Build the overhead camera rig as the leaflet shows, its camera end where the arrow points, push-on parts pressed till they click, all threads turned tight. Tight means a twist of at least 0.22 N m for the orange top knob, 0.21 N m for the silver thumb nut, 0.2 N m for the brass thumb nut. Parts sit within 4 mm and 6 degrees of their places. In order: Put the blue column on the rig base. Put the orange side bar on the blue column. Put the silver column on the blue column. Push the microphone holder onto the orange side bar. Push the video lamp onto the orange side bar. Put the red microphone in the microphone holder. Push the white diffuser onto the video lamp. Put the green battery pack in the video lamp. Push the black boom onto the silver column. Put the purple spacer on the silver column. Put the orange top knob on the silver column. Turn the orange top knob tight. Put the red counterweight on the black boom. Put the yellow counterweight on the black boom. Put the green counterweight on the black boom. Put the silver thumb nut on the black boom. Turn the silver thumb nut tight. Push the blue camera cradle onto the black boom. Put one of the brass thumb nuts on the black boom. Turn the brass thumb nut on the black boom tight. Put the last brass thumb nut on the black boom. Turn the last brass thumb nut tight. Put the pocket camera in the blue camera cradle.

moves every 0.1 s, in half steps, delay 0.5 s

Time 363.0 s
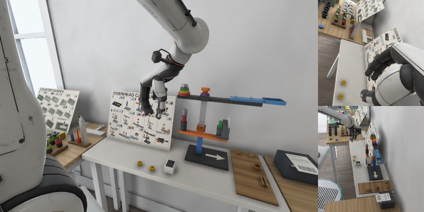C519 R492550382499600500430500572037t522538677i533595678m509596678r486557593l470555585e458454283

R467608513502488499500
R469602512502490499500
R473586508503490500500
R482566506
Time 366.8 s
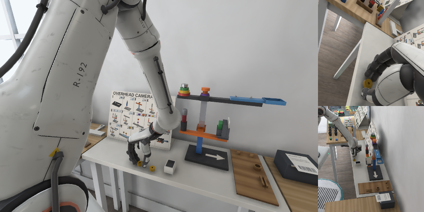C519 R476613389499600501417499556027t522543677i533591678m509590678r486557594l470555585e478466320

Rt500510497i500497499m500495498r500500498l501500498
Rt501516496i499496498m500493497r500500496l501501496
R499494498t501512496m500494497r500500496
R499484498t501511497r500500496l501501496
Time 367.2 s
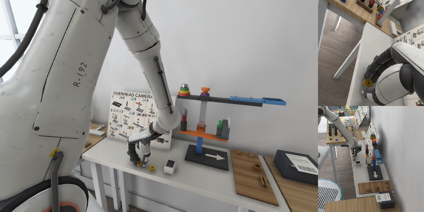C519 R476612389499600501417499556018t522546677i533586678m509586679r486557594l470555585e478465320

R503470498i499495498r500500496l501501497
R509456495500502500500t501511497r500500496l501501497
R521436491500506500500t501512497i499494499m499493498r500501496l500501497
R533414484498510501500t501513497i499494499r500501496l500501497
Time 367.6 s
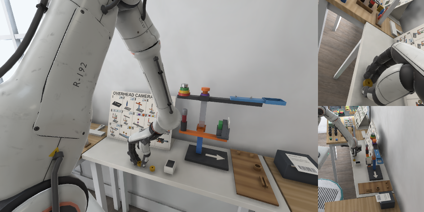C519 R476612389499600501417499556016t521548677i534585678m509585678r486557592l470556583e478466320

R544402478498512501500t502515496i499493498m500492497r499501496l500501497
R548398477500512500500r499501496l500501497
R548402477497512500500l500501497
R548400477497512500500r500502498
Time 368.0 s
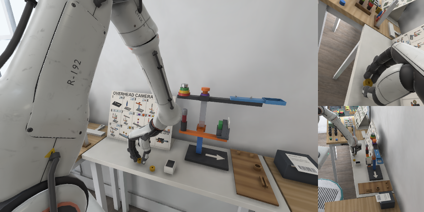C519 R477607389500600501417499556016t521548676i534585678m509585678r486557587l470557578e476463316

R552404479497514500500
R560406483497516500500
R570416488497516500500r499502499
R580422495497518500500
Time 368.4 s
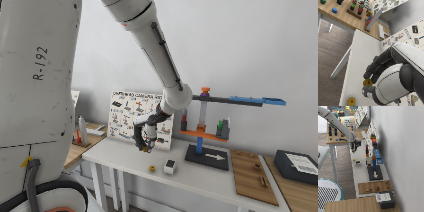C519 R485587385499600502422498563015t522548677i534585678m509584678r486558582l469559574e470457301

R587432500497520500500
R593438506497522500500
R597440507497522500500
R597442507499522498500
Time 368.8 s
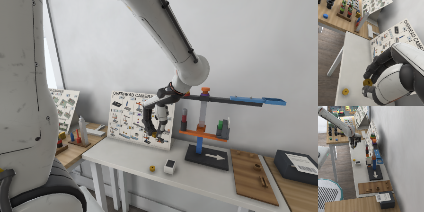C519 R494569381499600502428498570015t522548677i534585678m509584678r486560580l469559572e464455290

R596444506499522498500
R597444507499522498500
R595446512500522497500
R596448516502522499500
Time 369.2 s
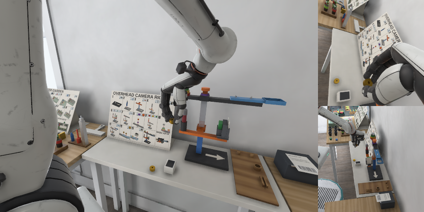C519 R514551381499600502440498580015t522548677i534585678m509584678r485561579l469559572e466455290

R599450522500522497500
R597456530500520497500
R595460537500520497500
R596466541500520497500
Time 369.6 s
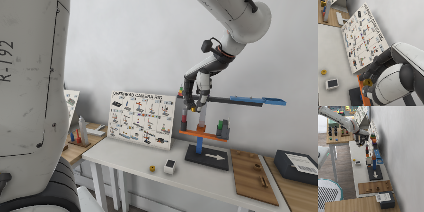C519 R533540382499600501452499588015t522548677i534585678m509584678r485561579l469559572e474457294

R588472540502518496500
R571482536503514498500
R549494523503510498500
R524508511502506496500
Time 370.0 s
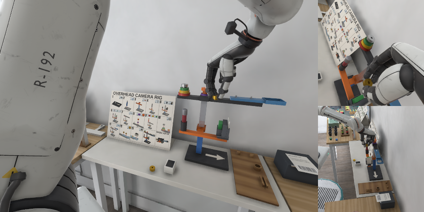C519 R554530386499600501467499594015t522548677i534585678m509584678r485561579l469559572e486461300

R509510505
R501506502
hold
Rt503515496i498492498
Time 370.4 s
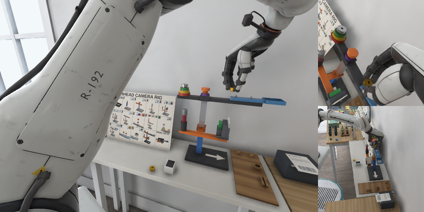C519 R575523396499600500481499598015t522548677i534585678m509584678r485561579l469559572e500470309

hold
hold
hold
R496496498
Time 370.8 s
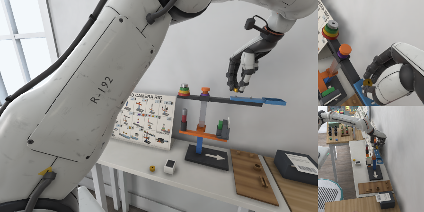C519 R579525397500600501484499599015t522548677i534585678m509584678r485561579l469559572e502472310

hold
Rt501510497i499494498m499495498
hold
hold
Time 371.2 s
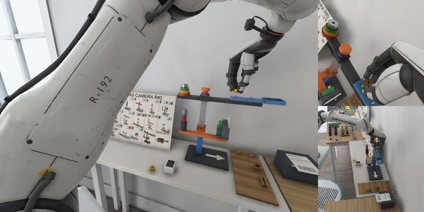C519 R579525397500600501484499599015t523548677i534585678m509584678r485561579l469559572e502472310

R499500498500500503500
R503504498501500507500
R506508498499500508500
R502510499
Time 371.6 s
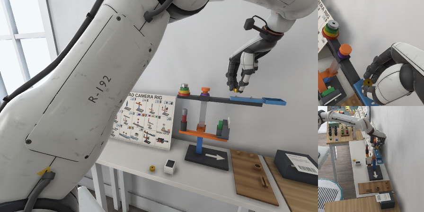C519 R579524397500600501484499599015t523548677i534585678m509584678r485561579l469559572e502472310

R499508498
R496504498
R499504498
R499504498
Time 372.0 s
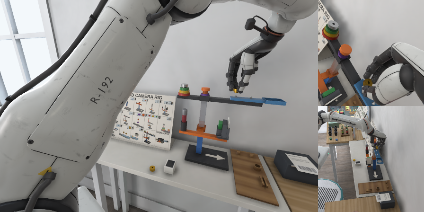C519 R579525397498600501484499599015t522548677i534585678m508584678r485561579l469559572e503473310

R499504498
R499502498
R499502498
R498504497
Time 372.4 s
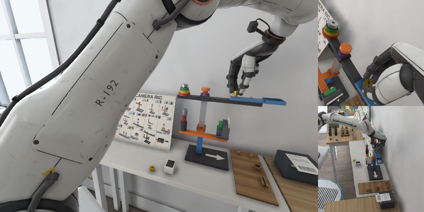C519 R579527397496600501484499599015t522548677i534585678m508584678r485561579l469559572e505474311

R498504497
R499504498
R499506498
R499498498t502513496i498493497
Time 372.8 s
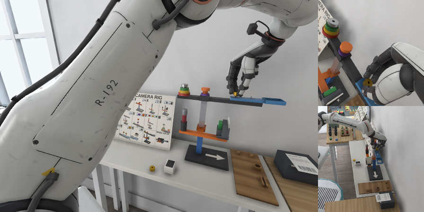C519 R579528397496600501484499599015t522548677i534585678m508584678r485561579l469559572e504474311

hold
hold
hold
hold
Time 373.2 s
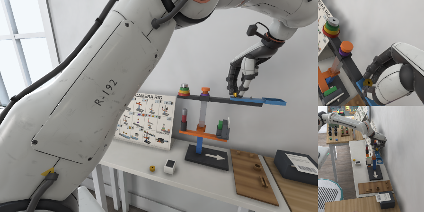C519 R579529397496600501484499599015t522548677i534585678m508584678r485561579l469559572e504474311

hold
Rt501515496i498492498m500494498
Rt500503499i501499499m499499499r500499502l500499502
Rt500495500i503504500m497504500r500499503l500499503
Rt499495500i504502500m498505500r500499504
Rt495497500i505499500m502506500l501500503
Rt491500500i506495500m507505500r500500502
Rt490502500i506493500m508504500r500500502
Rt494504500i503494500m506501500l501499502
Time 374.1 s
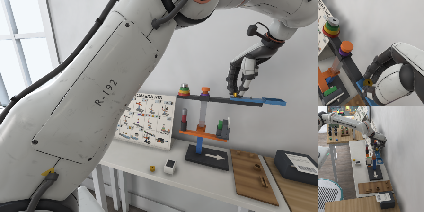C519 R579529397496600501484499599015t522548677i534585678m508584678r485561580l469559572e504474311

Rt501510499i498493499m503495499r500499502
Rt506516497i493491498m500490498
Rt507517497i493491498m499489498
Rt509513497i495495498m498490497r500500501
